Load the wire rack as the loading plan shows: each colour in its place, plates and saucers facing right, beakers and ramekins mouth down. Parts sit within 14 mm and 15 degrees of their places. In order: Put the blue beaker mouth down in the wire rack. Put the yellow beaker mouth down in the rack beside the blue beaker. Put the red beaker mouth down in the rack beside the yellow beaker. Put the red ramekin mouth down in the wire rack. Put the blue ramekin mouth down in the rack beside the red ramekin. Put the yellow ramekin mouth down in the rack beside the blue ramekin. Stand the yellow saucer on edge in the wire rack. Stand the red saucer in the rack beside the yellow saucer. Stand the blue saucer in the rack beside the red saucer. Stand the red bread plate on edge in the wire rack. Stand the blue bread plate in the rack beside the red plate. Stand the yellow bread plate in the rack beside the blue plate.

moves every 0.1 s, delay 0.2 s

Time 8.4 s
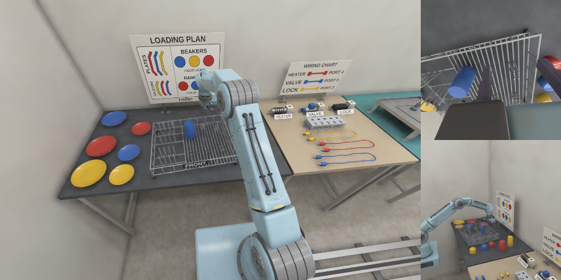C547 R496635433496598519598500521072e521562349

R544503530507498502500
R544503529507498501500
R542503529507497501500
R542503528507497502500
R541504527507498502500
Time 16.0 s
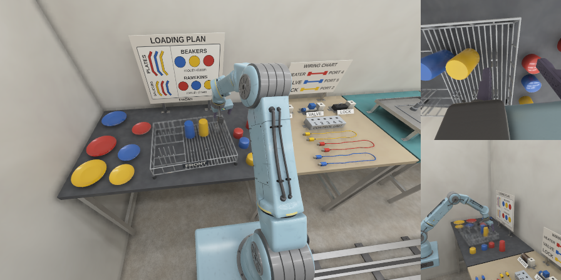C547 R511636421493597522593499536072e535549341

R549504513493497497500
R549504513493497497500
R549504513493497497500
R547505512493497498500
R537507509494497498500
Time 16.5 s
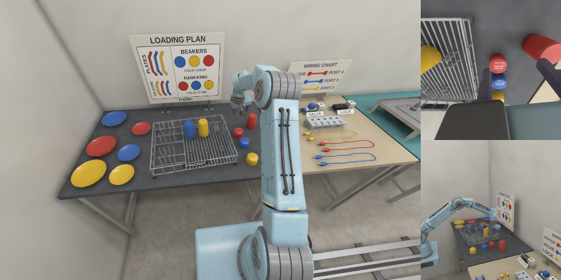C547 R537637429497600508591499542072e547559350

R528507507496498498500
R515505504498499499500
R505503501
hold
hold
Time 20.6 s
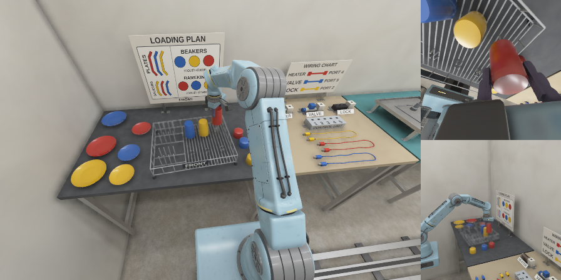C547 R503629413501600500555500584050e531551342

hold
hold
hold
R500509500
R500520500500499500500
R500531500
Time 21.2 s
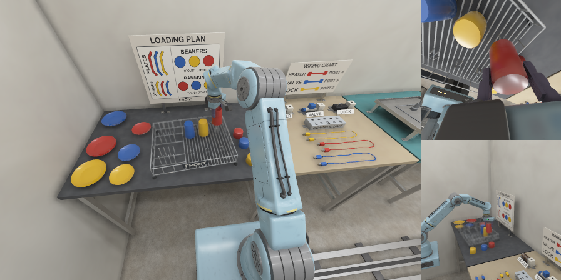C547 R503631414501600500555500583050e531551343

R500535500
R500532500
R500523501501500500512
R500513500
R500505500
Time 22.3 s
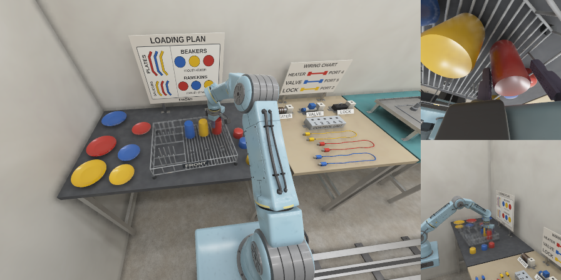C547 R503648413501600500554500584062e530557347

R507460499500495500500e508483487
R524479497500491500500
R541505495499489500500
R549520494499488501500
R548523493500489501500
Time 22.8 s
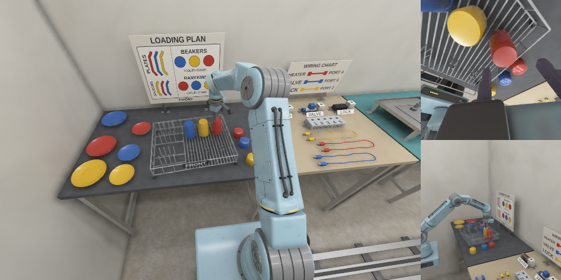C547 R510634412501600500545499589071e538550343

R547525493500489500500
R544528494500489500500
R530527496500492500500
R516524498500495500500
R505516500500497500500
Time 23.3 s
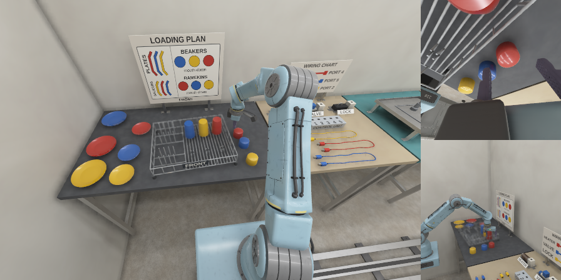C547 R535648409500600500526500597071e552552344

R502507500
hold
hold
hold
R499509501
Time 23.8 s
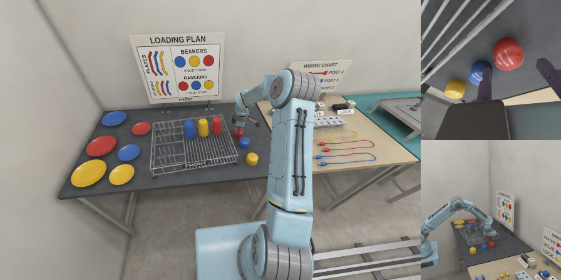C547 R537653409500600500522500597071e554554345

R500519502
R500525503500501500500
R500523503500501500479
R500515502
hold
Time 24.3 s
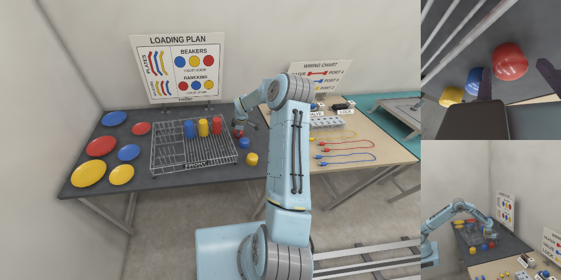C547 R537662410500600500523500597070e553559349

R500501500501500500500
hold
R500500500
hold
R500500500500500500490
hold
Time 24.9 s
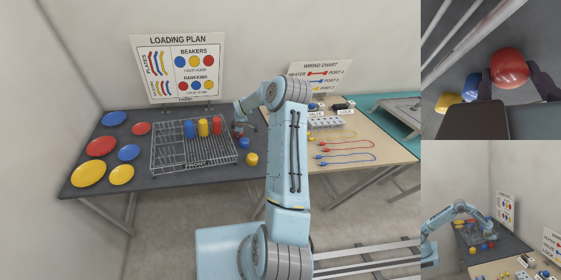C547 R537664410500600500523500597055e553560350

hold
R500489500
R500477500
R499461500
R496452498
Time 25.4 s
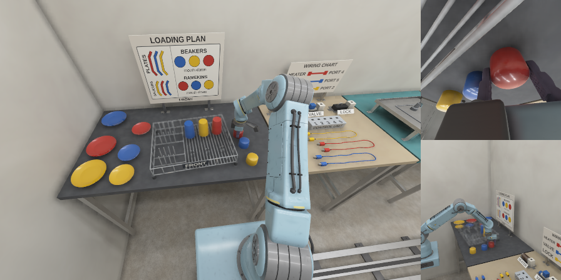C547 R537659410500600500523500597054e553558348

R485455490
R472466482
R461482475
R456495471
R453503469
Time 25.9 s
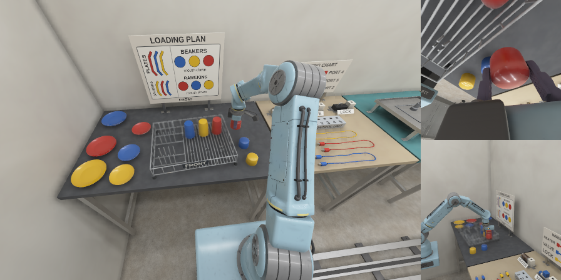C547 R527640403500600501523499597054e548545338

R453505470
R454506470
R455506471
R453506470
R454506470
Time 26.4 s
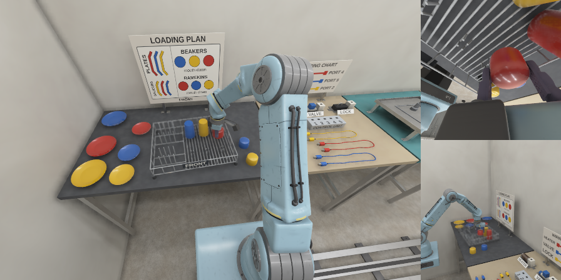C547 R502642386500600500523500597054e535540332

R456506471
R458506473
R463507476
R472508481
R485505490
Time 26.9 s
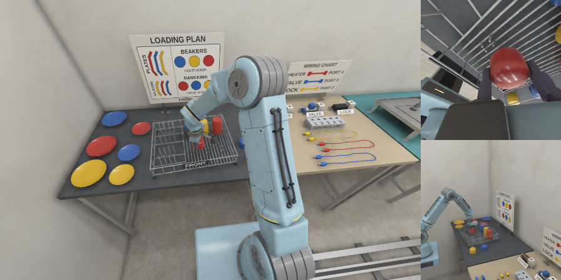C547 R479646371500600500523500597054e521540329

R495502497
hold
hold
hold
R501510501
R501520501
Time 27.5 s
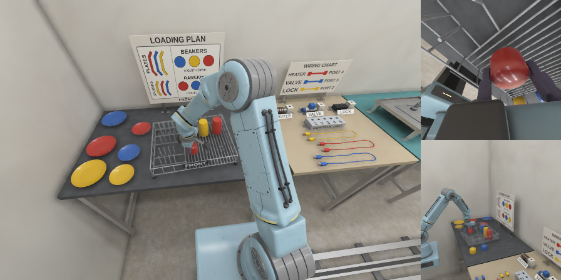C547 R475648368500600500523500597054e518540328

R501525501
R500522500500500500512
R500514500
R500506500
hold
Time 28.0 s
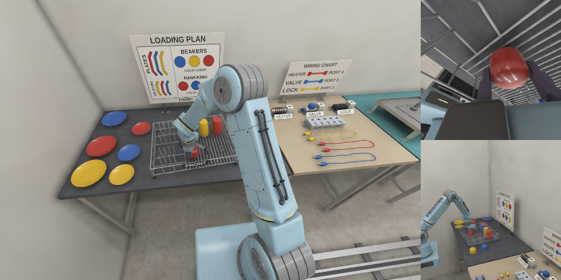C547 R475657369500600500523500597061e515546333

hold
hold
R500490498
R500479497500500500505
R504466499
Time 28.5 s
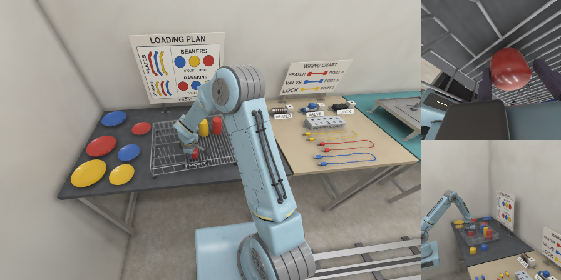C547 R475657368500600500523500597067e515545332

R512463503
R528473509
R543488513
R551497516
R551500516
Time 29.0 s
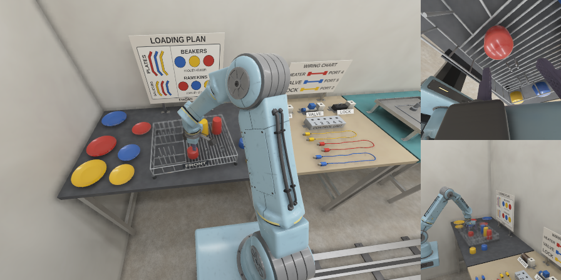C547 R486643371500600500523500597072e526537326

R551501516
R551501516
R552501516
R550502515
R551502516
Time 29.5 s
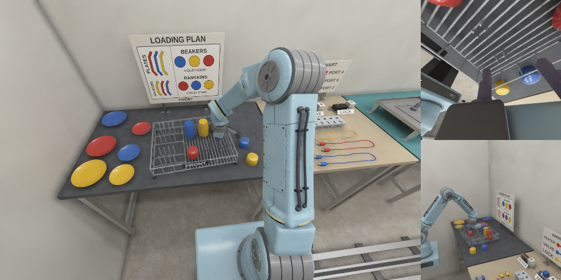C547 R514643380500600500523500597072e541536328

R550503516
R550507515
R545512514
R529520509
R512525504
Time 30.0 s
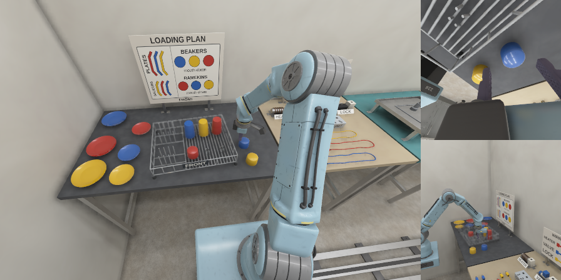C547 R540646389500600500523500597072e555540331

R501518500
R499507499
hold
hold
hold
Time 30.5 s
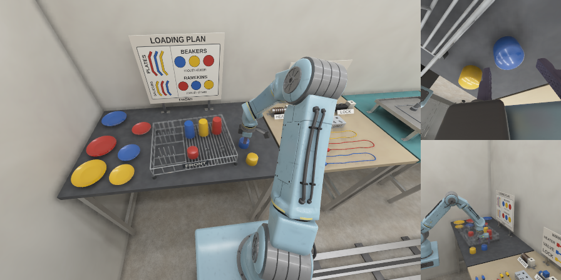C547 R543653390500600500523500597072e557543335

R499509502
R499519503
R499525504
R500524503500500500478
R500516502
hold
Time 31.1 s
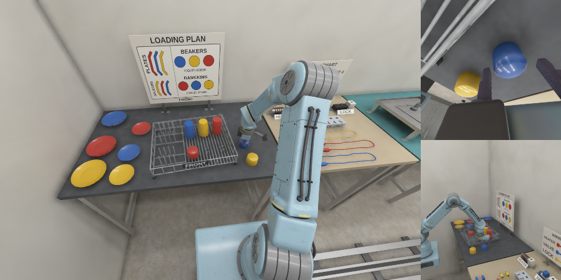C547 R543661391500600500523500597071e556549341

R500500500
hold
hold
R500491500500500500491
R500480500
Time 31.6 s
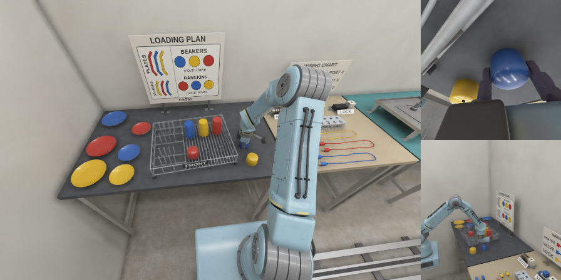C547 R543664391500600500523500597054e556550342

R500465501
R497457500
R488456496
R477461491
R465475487
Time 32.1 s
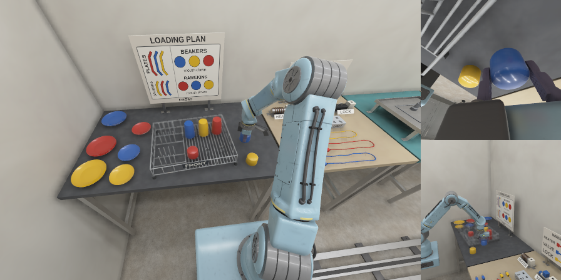C547 R541646391500600500523500597054e555540332

R456488484
R453499483
R453503483
R452504482
R452504483
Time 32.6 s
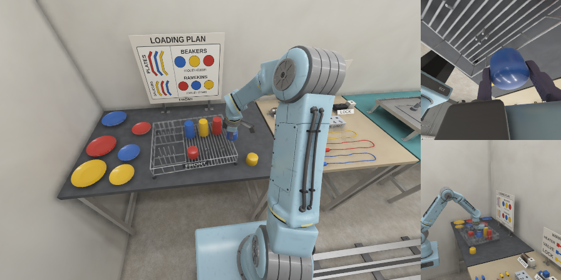C547 R519640382500600500523500597054e544535326

R453506483
R456508484
R468513488
R483516493
R493512498
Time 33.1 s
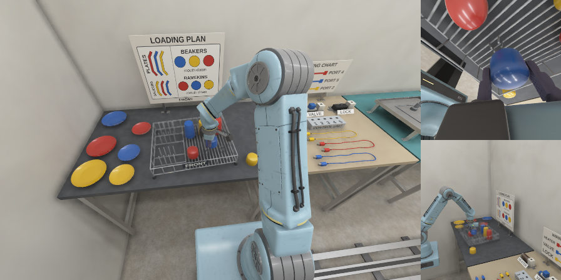C547 R496644373500600500523500597054e531536327

R498505499
hold
hold
hold
R501510501
R501520501
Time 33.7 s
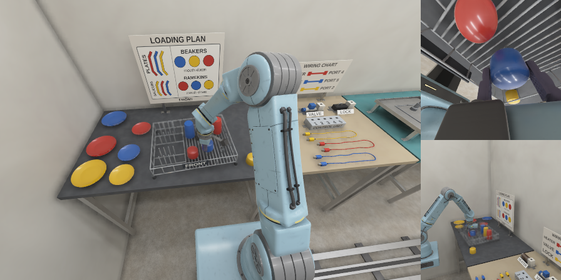C547 R494647372500600500523500597054e529538328

R501523500
R500521499500500500513
R500513500
R500506501
hold
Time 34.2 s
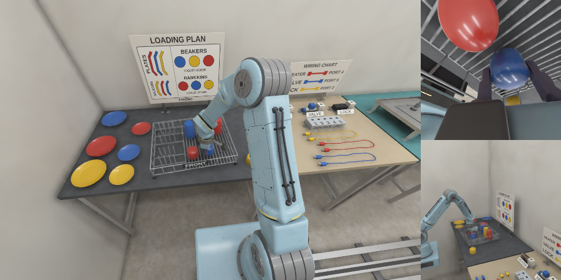C547 R494657373500600499523501597056e527543334

hold
hold
hold
R500491498
R500480497500500500505
R503468497
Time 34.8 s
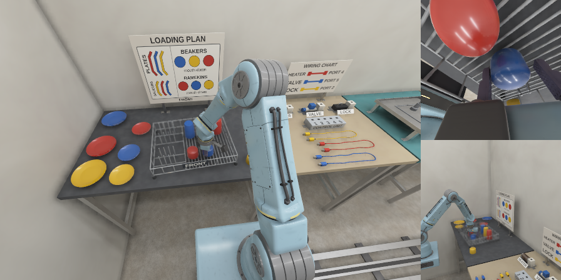C547 R494658373500600500523500597067e526543334

R510462498
R526471495
R542487492
R550497491
R551501491
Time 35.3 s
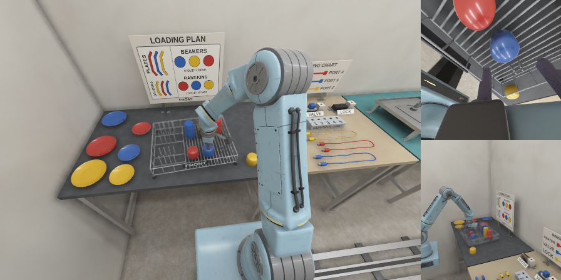C547 R502643371500600500523500597072e536533323

R550502490
R550502491
R552502490
R551504491
R548508491
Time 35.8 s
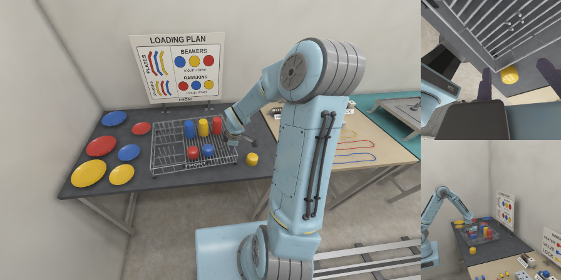C547 R529643366500600500523500597072e549529317

R545513492
R527520495
R510524498
R500518500500500500500
hold
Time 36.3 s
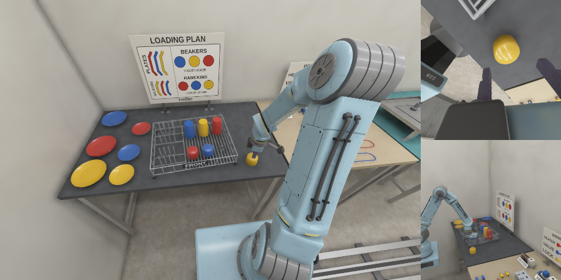C547 R550650362500600500523500597072e558532319

R500501500
hold
hold
hold
R500505501
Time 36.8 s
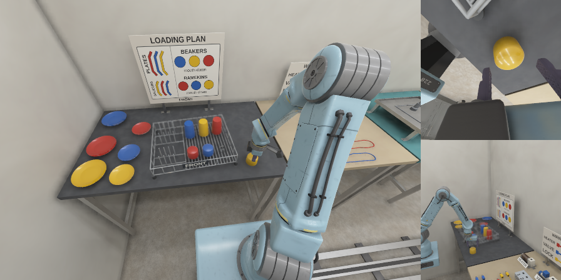C547 R550653362500600500523500597072e558533321

R499511502
R499517502
R499519502
R501518502
R501516503501500500478
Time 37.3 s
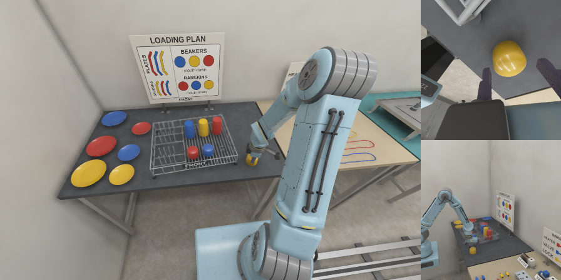C547 R550660363500600500523500597072e558537326

R500510502
R500504500
hold
hold
hold
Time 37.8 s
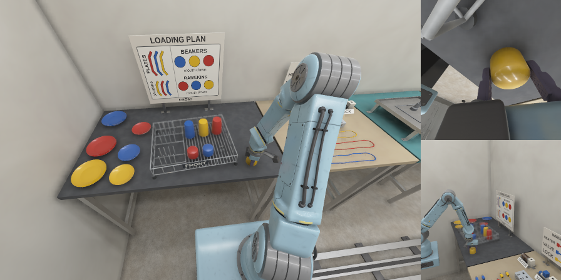C547 R550664364500600501523499597055e558539330

hold
R500500500499500500490
hold
hold
R500491500
R500480500
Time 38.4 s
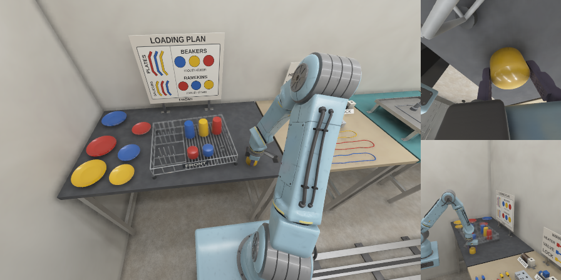C547 R550664364500600500523500597055e558539330

R499466501
R495458502
R482458506
R468465511
R459474515500500500500
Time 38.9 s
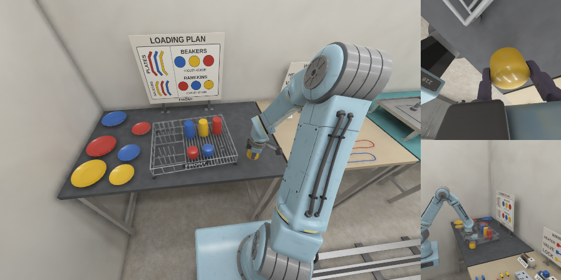C547 R546647365500600500523500597055e557530318

R456481516
R454486517
R453491517
R458503514
R466515512
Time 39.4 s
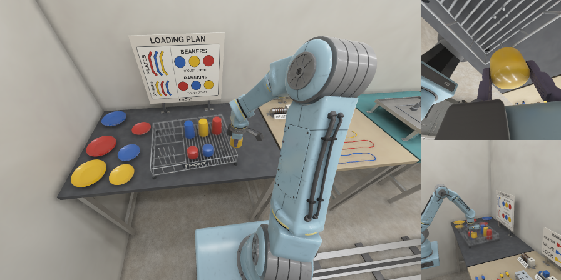C547 R523637373500600500523500597055e546530318

R479524508
R494525503
R501517499
R501508500
R500501500
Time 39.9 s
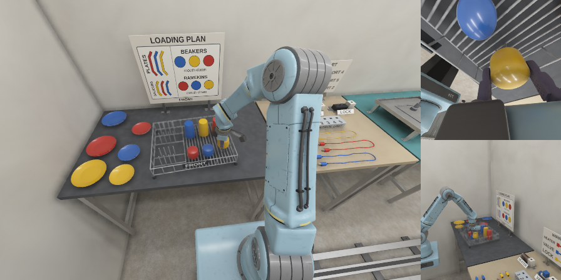C547 R513647376500600500523500597055e540536328

hold
hold
hold
R499509500
R499519500
R499524500
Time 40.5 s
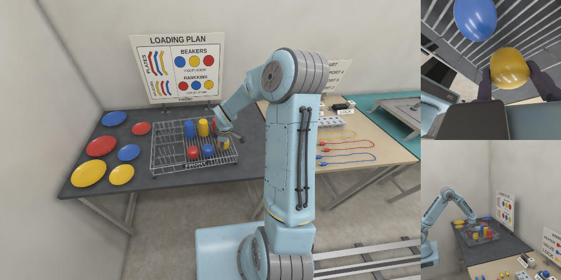C547 R513648376500600500523500597055e540537329

R500521500500500500512
R500513500
R500505500
R500501500
hold
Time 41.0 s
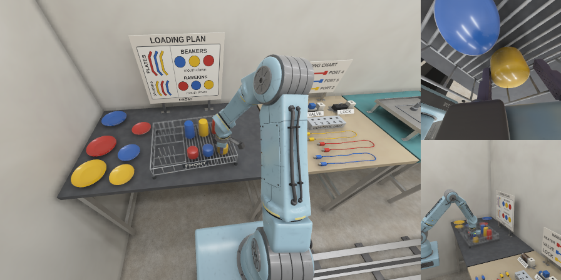C547 R513657376499600500523500597067e538542334

hold
hold
R500491498
R499480497
R499466497
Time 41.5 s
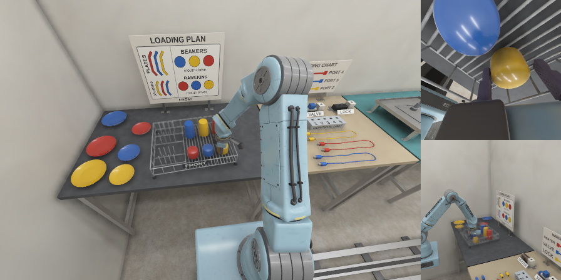C547 R513656376500600500523500597067e539541333

R500459499
R500462500
R499474500
R500487501
hold
